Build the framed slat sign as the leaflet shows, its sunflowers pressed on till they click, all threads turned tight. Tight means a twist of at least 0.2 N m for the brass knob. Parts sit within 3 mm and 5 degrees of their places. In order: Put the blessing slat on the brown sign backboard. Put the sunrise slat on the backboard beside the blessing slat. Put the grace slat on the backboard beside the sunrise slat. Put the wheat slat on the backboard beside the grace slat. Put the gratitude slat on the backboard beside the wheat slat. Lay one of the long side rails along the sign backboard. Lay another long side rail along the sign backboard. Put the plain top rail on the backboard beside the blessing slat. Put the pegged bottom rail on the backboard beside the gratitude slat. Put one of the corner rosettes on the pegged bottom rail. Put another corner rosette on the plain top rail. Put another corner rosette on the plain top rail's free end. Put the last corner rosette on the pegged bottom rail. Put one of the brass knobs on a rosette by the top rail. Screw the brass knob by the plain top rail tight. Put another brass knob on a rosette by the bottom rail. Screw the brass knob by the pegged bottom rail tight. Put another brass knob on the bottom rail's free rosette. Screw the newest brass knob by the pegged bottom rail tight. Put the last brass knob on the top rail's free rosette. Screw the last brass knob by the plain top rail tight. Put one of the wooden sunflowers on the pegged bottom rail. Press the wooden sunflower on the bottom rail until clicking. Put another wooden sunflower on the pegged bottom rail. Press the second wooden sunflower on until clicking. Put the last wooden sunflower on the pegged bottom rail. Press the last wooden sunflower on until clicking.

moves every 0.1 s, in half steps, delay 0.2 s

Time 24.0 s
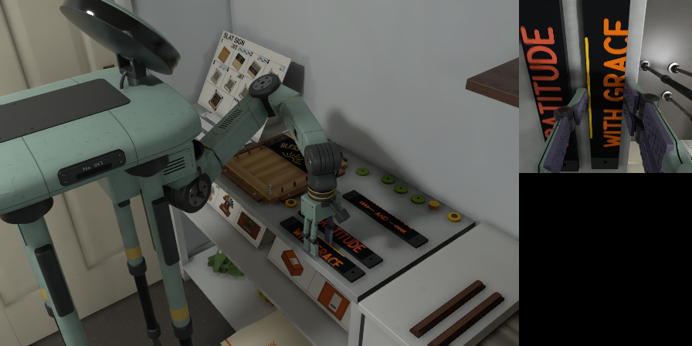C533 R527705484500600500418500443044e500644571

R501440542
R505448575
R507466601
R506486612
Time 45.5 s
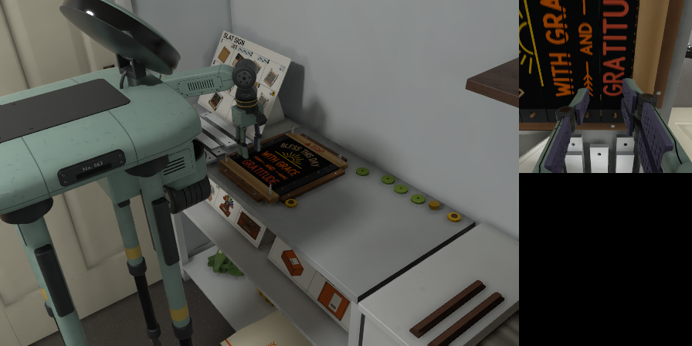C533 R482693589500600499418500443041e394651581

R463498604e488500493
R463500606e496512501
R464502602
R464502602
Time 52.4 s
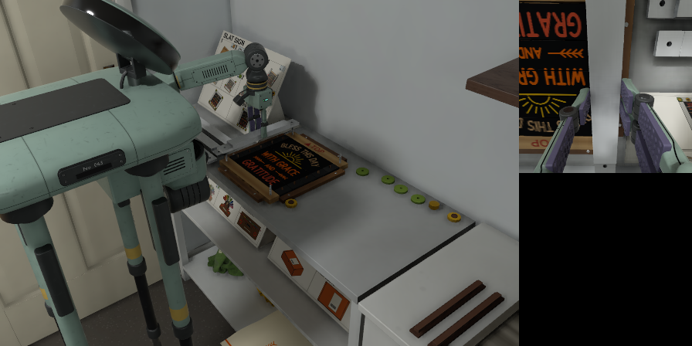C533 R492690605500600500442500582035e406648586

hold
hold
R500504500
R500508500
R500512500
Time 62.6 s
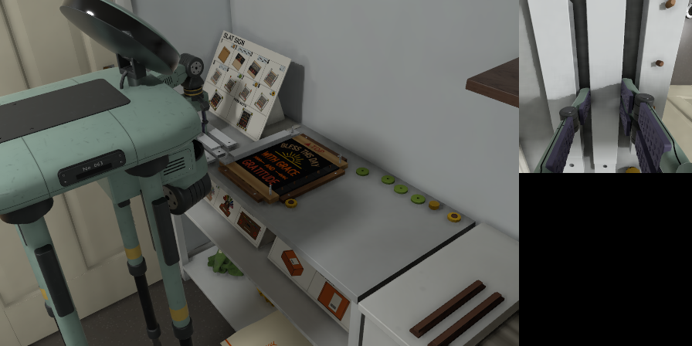C533 R437704632500600500418500443035e376657567

R501476499500496500500
R506448497500488500500
R522424485500476500500
R543420470500468500500
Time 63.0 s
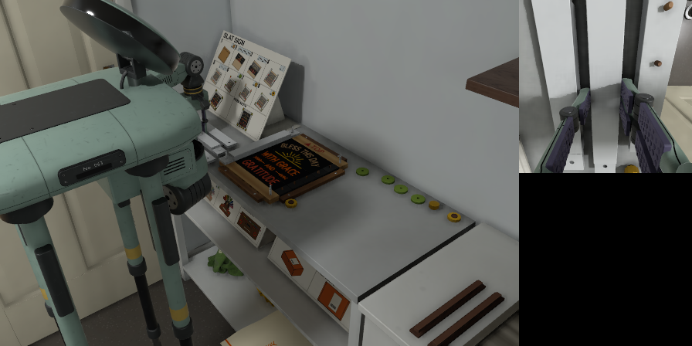C533 R438699632500600500420500440035e377654567

R567434454501462501500
R583454442500460500500
R590478438499460499500
R594490434499458499500e535476520
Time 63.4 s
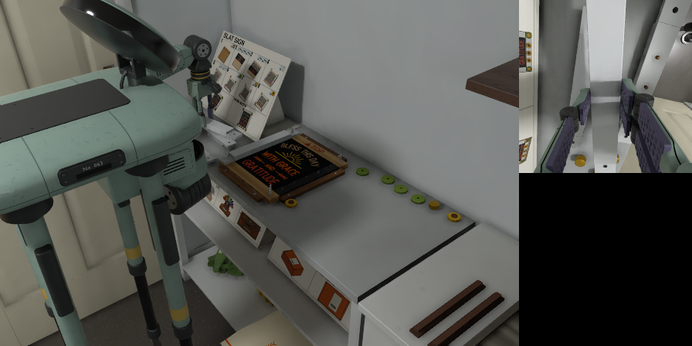C533 R450686624500600501438500421035e382644568

R596496432500458500500e539490530
R594500434500460500500e543492531
R594502434499460499500e548500537
R596500432499460499500e555500539
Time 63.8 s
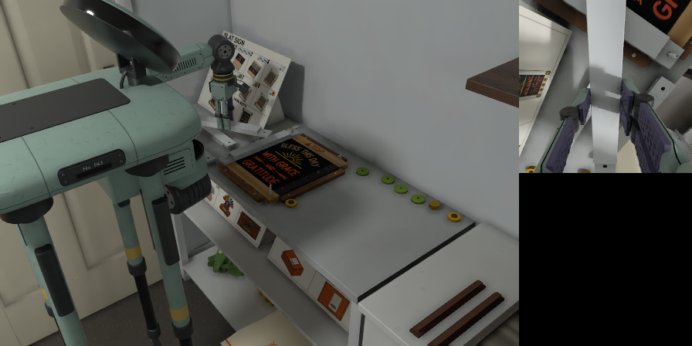C533 R470685611499600501463500407035e390640573

R593498432499460499500e561506542
R591500431499460499500e565494535
R593500429499458499500e574494535
R590500429500460500500e578492531
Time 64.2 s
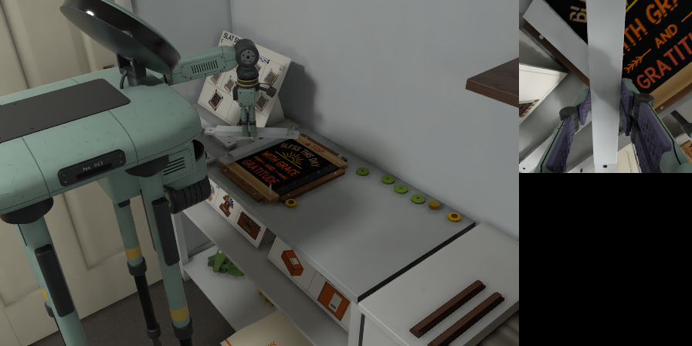C533 R489685597500600500491500400035e402640581

R589500428501460499500e581488525
R586500425501460499500e584494525
R582498421499460499500e588506527
R578500416499460499500e591508521
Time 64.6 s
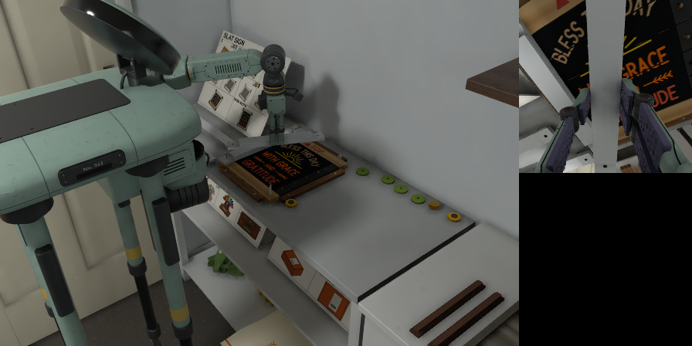C533 R508685582500600501520501402035e419637587

R564504410499460499500e584506514
R551508405501460499500e578502507
R535520420501466499500e557500502
R523528448499474499500e539510504
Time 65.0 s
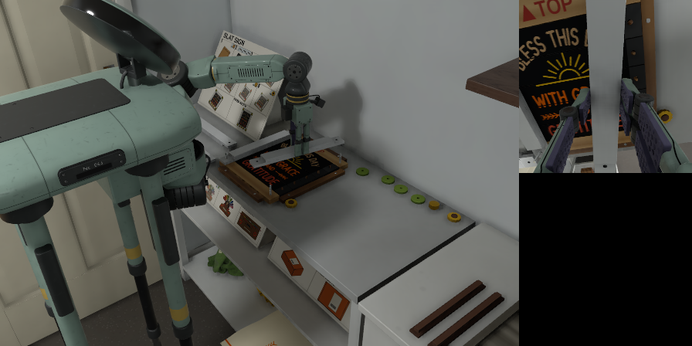C533 R522685564500600501547501412035e437638591

R511522473e521516508
R503510492499494499500
hold
R499500501500500500500
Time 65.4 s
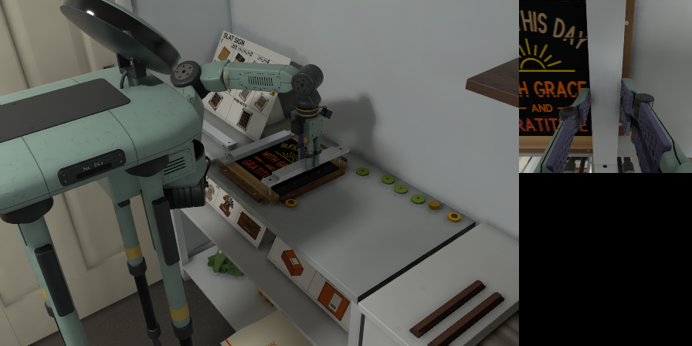C533 R526690557500600500557500418035e443640592

hold
hold
hold
R500504500
R500508500
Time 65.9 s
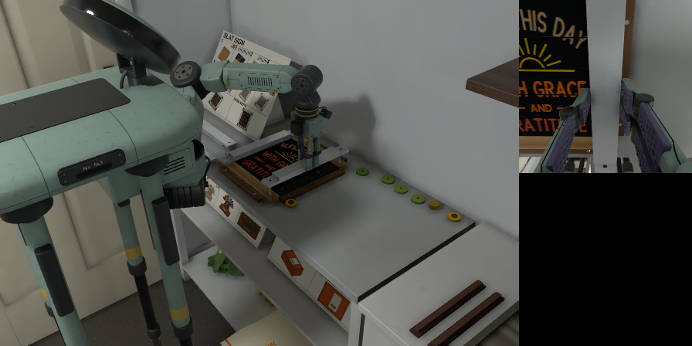C533 R525690557500600500557500418035e442640592

R499510501
R499512501
R500512500
R500514500
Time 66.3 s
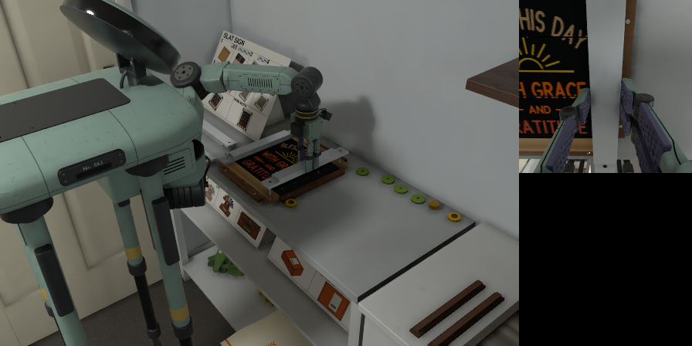C533 R525691557501600500557500418035e442641592

R500516500
R500516500
R500516500
R501516501
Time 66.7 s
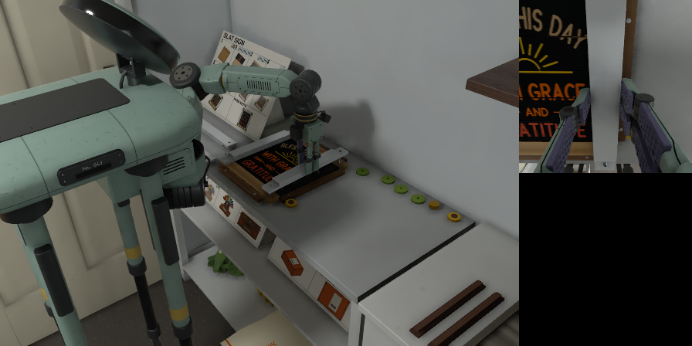C533 R525694557502600501557500418035e442642592

R501510499
R501510499
R500512500
R500512500
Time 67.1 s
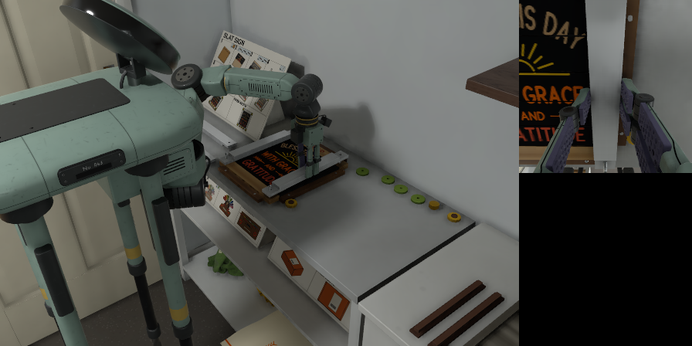C533 R525697557500600500557500418035e443643593

R500512500
R500512500
hold
hold
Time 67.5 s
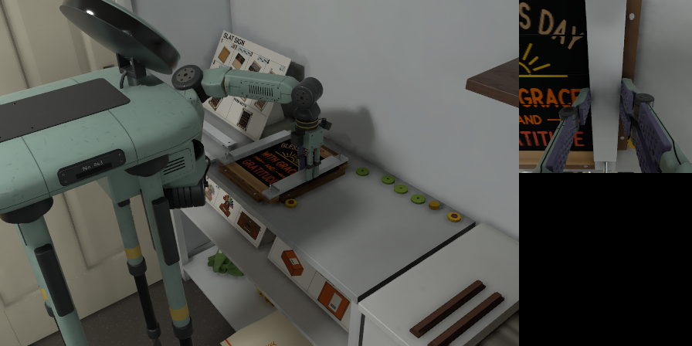C533 R525699557500600500557500418035e443644593

hold
R500502500501500499510
R500502500501500499507
hold
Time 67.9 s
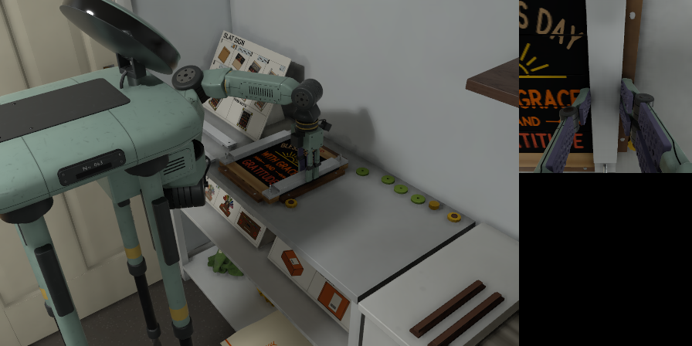C533 R525700557500600500557500418036e443644593

hold
R498492504500502500500
R494474511500506500500
R481462526500514500503
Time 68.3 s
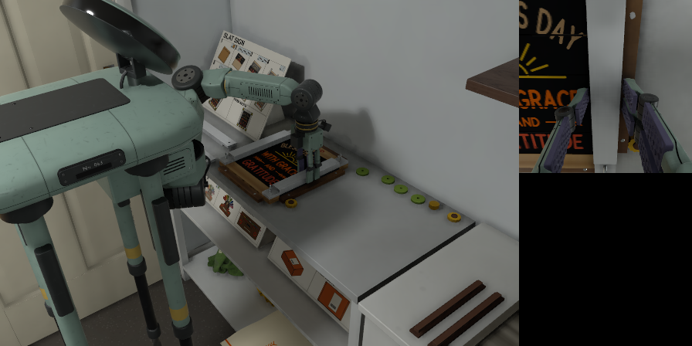C533 R525699557501600500557500418042e442644593

R462466553500526500500
R445480579501536501500
R441492589499540501500
R441498586499542501500e425532499
